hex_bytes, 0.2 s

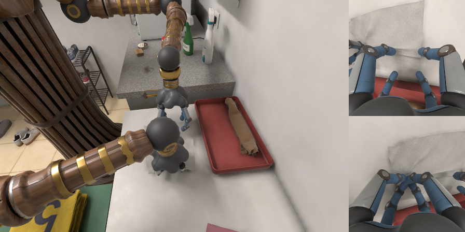R -43 583 295, 0 97 24, 68 -18 71, 6, tips 0 -14 174, 6 -2 171, 3 12 174, -8 2 172. L -30 552 466, 1 97 -23, -74 16 66, 89, tips 0 54 179, 54 0 179, 0 -54 178, -54 0 179. Base. Camera 1419, -4 74 68, 100 5 0

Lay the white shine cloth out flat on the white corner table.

800800800800800800FFF80080080080080080080080080080080080086382880D8057F97CD895800800800800800800800800800800800800800800800
